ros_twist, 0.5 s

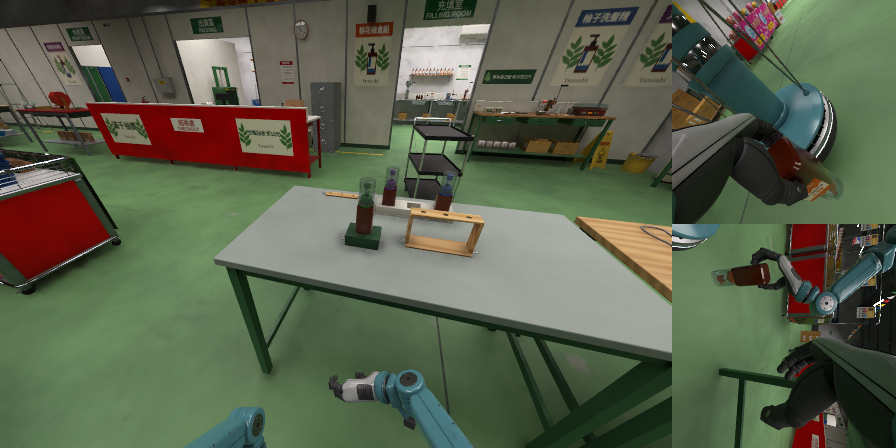R 509 74 553, 58 39 -72, -51 86 6, 52, tips 15 13 125, 24 80 126, 6 80 126. L 237 231 414, 1 0 -100, 79 61 1, 50, tips 15 -13 125, 24 -77 125, 6 -77 125. Base. Head 15 32. Camera 192 23 1294, 82 22 -53, 26 -97 0

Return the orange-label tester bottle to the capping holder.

right_twist: {linear: {x: 0.006, y: -0.001, z: 0.035}, angular: {x: -0.01, y: -0.03, z: 0.00}}
right_gripper: {position: 0.052}
right_thumb: {thumb_x: 0.000, thumb_y: 0.000, thumb_z: 0.000}
right_index: {index_x: 0.000, index_y: 0.000, index_z: 0.000}
right_middle: {middle_x: 0.000, middle_y: 0.000, middle_z: 0.000}
left_twist: {linear: {x: -0.003, y: 0.001, z: 0.023}, angular: {x: -0.01, y: 0.02, z: 0.00}}
left_gripper: {position: 0.035}
left_thumb: {thumb_x: 0.000, thumb_y: 0.000, thumb_z: 0.000}
left_index: {index_x: 0.000, index_y: 0.000, index_z: 0.000}
left_middle: {middle_x: 0.000, middle_y: 0.000, middle_z: 0.000}
cmd_vel: {linear: {x: 0.000, y: 0.000}, angular: {z: 0.000}}
head: {pan: 0.00, tilt: 0.00}
